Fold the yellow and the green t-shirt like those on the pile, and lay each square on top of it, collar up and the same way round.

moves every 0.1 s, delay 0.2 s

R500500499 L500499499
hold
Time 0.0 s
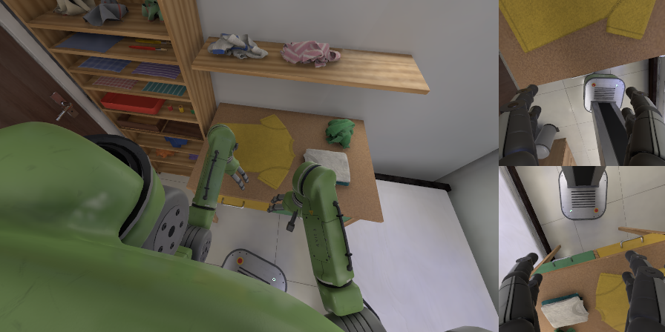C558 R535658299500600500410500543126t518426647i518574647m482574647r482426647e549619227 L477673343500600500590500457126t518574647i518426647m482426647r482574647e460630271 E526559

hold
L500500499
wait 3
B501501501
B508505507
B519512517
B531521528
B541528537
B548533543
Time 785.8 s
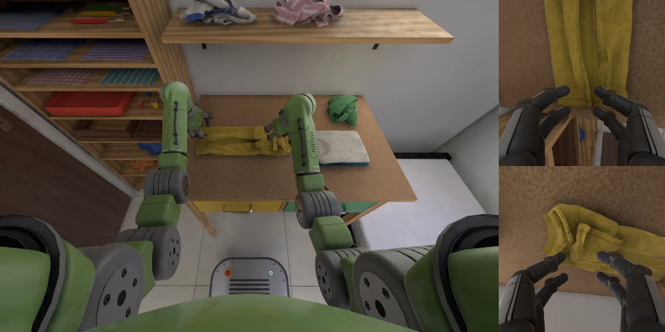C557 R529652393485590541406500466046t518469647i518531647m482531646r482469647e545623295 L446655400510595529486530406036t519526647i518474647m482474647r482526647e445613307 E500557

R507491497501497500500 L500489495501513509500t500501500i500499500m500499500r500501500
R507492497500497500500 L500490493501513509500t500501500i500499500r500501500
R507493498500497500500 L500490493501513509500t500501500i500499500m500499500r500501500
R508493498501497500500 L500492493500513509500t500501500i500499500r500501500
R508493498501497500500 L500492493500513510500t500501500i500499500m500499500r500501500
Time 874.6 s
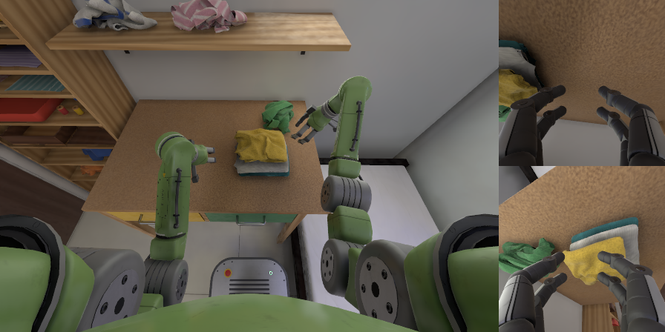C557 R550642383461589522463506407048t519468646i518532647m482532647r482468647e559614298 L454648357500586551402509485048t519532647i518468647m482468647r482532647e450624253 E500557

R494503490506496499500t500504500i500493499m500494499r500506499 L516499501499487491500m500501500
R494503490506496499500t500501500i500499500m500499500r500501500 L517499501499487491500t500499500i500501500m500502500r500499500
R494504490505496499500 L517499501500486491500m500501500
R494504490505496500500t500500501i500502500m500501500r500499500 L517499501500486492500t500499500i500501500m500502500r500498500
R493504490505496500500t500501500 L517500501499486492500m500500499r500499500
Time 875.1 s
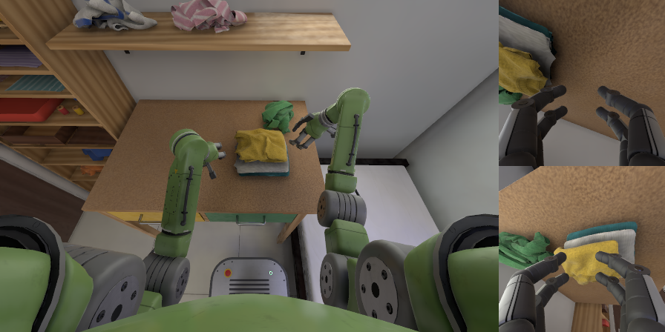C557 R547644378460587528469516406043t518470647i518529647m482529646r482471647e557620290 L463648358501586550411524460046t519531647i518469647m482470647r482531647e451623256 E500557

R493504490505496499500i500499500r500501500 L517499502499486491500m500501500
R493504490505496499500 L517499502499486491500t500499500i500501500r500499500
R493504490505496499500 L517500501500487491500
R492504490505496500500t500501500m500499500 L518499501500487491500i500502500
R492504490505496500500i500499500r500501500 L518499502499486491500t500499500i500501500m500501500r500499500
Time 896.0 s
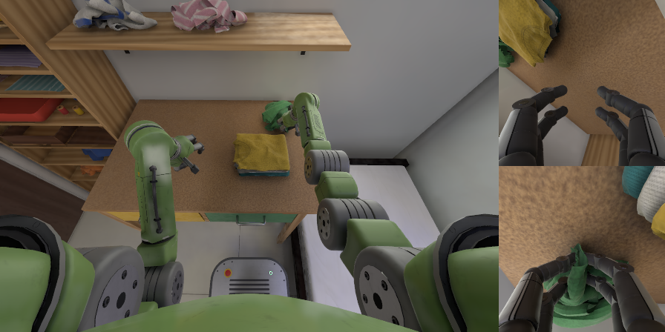C557 R545672423487589543404500471001t518488644i518505642m482509644r482492644e550608319 L446631348500586552429536440044t519530646i518470647m482470647r482530647e449619251 E500557

R501462506511500503500
R500461507512500503500
R499462508513500504500
R498462509514500505500
R496464508515500505500
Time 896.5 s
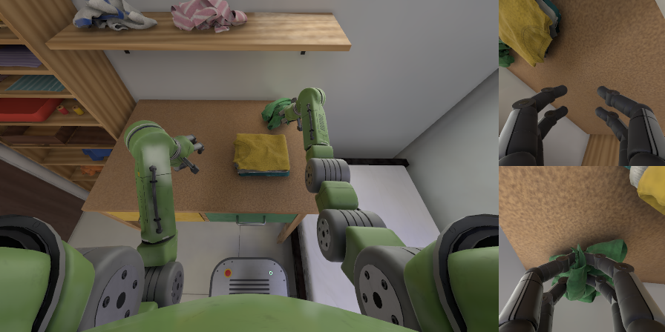C557 R544656427483580558404500472000t518488644i518505642m482509644r482491644e551613313 L446631348500586552429536440044t519530646i518470647m482470647r482530647e449619251 E500557

R493465508515500504500
R490466506514499504500
R486466503514498504500
R481468501513498504500
R476469501512498504500
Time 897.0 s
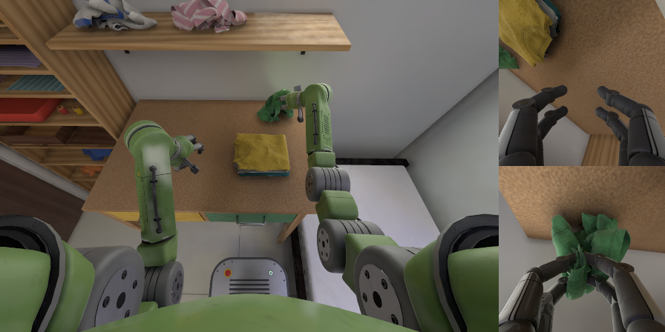C557 R540636432476559577405500470000t518488644i518505642m482509644r482491644e551616308 L446631348500586552429536440044t519530646i518470647m482470647r482530647e449619251 E500557

R473472501512497504500
R471476501512497504500
R470479501510498504500
R468482500507498503500
R467485499505497502500
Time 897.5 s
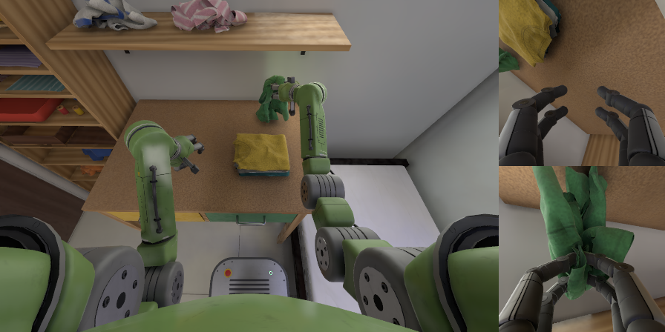C557 R527622433470542585406500467000t518489644i518505642m482509644r482492644e547619305 L446631348500586552429536440044t519530646i518470647m482470647r482530647e449619251 E500557

R465486498505497502500
R462489498505498502500
R464491497505498502500
R477494498
R492497498
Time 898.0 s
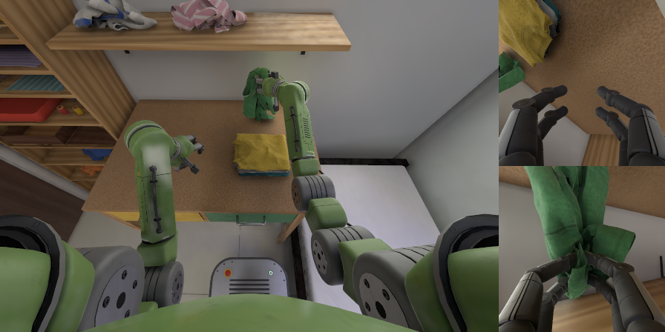C557 R509616433465533588407500463000t518489644i518505642m482509644r482492644e540619305 L446631348500586552429536440044t519530646i518470647m482470647r482530647e449619251 E500557

Rr500529483
hold
hold
R500499499
hold
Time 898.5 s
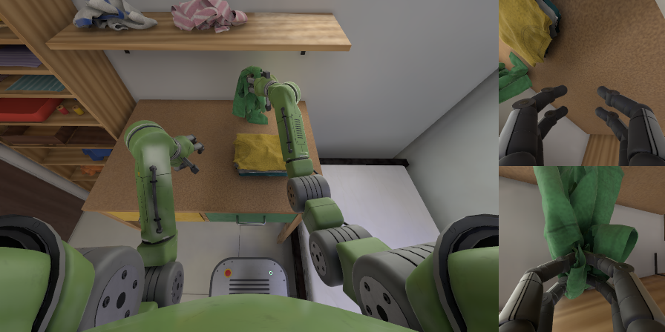C557 R505615433464532588407500462000t518489644i518505642m482509644r482492644e539619305 L446631348500586552429536440044t519530646i518470647m482470647r482530647e449619251 E500557

R500498498
hold
hold
hold
hold
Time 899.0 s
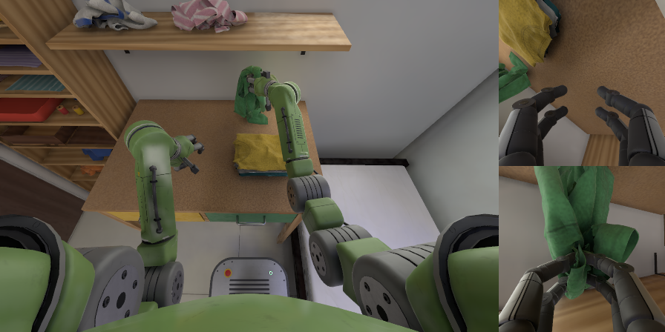C557 R505614432464532588407500462000t518489644i518505642m482509644r482492644e539619305 L446631348500586552429536440044t519530646i518470647m482470647r482530647e449619251 E500557

hold
hold
hold
hold
hold
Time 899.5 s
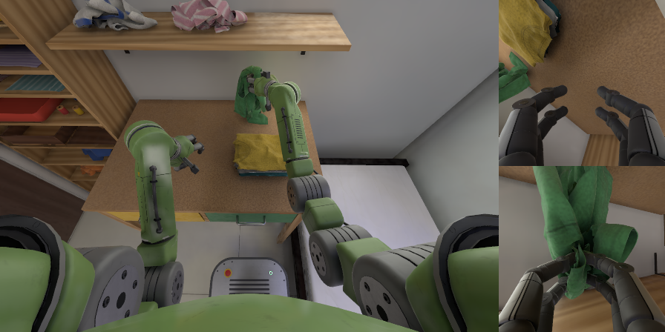C557 R505614432464532588407500462000t518489644i518505642m482509644r482492644e539619305 L446631348500586552429536440044t519530646i518470647m482470647r482530647e449619251 E500557

hold
hold
hold
hold
hold
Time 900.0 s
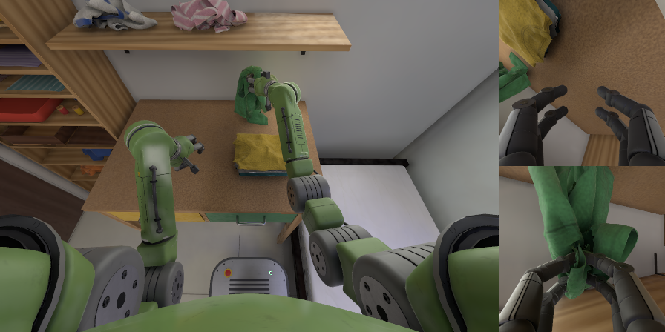C557 R505614432464532588407500462000t518489644i518505642m482509644r482492644e539619305 L446631348500586552429536440044t519530646i518470647m482470647r482530647e449619251 E500557

hold
hold
hold
hold
hold
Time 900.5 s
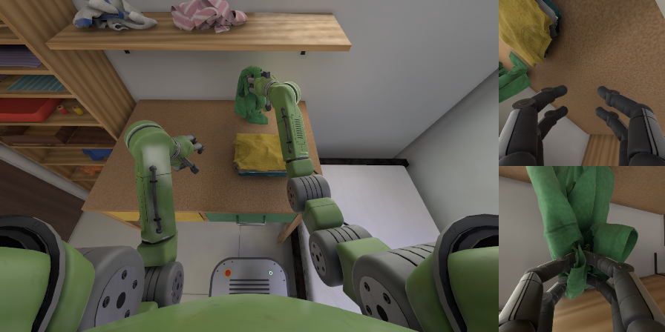C557 R505614432464532588407500462000t518489644i518505642m482509644r482492644e539619305 L446631348500586552429536440044t519530646i518470647m482470647r482530647e449619251 E500557

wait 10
B499502500
B498508500
B495518499
B492528499
B490536499
B488544499
B486551499
